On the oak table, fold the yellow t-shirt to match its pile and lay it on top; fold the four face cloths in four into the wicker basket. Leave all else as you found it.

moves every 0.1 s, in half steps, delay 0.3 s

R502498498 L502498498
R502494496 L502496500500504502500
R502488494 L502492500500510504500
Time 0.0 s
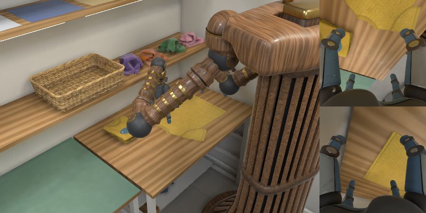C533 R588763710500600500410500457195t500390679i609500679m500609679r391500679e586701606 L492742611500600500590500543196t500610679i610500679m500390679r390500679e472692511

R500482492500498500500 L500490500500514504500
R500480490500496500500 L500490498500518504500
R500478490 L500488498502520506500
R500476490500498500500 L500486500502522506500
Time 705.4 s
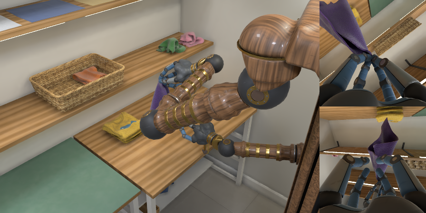C533 R525731569441505581441429461034t500473679i527500679m500527679r473500679e664704482 L498678583421547539457503410000t500506681i513495679m503487684r490497681e489665475

hold
hold
L500498498
hold
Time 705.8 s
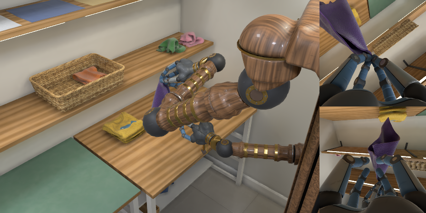C533 R525730569444505583439429464034t500473679i527500679m500527679r473500679e662704482 L499678584419547536461503408000t500506681i513495679m503487684r490497681e492665479

L500498498
R500496498 L500498498
hold
hold
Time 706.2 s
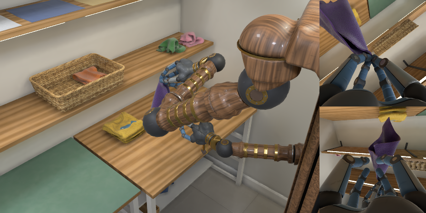C533 R525730569444505583439429464034t500473679i527500679m500527679r473500679e662704482 L499678583419547536461503408000t500506681i513495679m503487684r490497681e492665479

hold
hold
hold
hold
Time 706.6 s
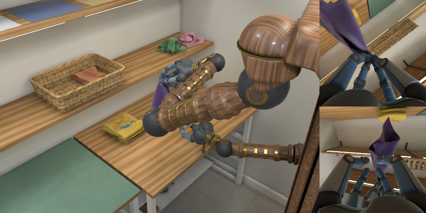C533 R525730569444505583439429463034t500473679i527500679m500527679r473500679e662705482 L498678583419547536461503408000t500506681i513495679m503487684r490497681e492665479

hold
hold
hold
hold
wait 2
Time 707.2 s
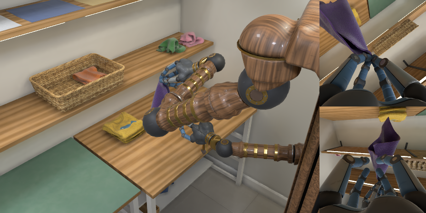C533 R525730569444505583439429463034t500473679i527500679m500527679r473500679e662705482 L499678583419547536461503408000t500506681i513495679m503487684r490497681e492665479

R496498500500502500500t500497500i503500500m500503500r497500500
R490498502500504500500
R486498506500506500500
R484500506500506500500
R482498508500506500500
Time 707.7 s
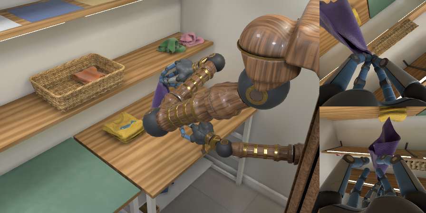C533 R524730569445505583439429464035t500473679i527500679m500527679r473500679e662705483 L499678583419547536461503408000t500506681i513495679m503487684r490497681e492665479

R480496508500506500500
R480498512
R480498516
R482498520
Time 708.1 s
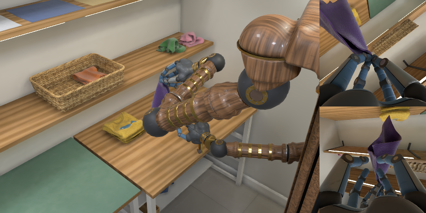C533 R521730571449505586438429467040t500470679i530500679m500530679r471500679e657706487 L498678584419547536461503408000t500506681i513495679m503487684r490497681e492665479

R484498524
R486498526
R488498524
R492498522
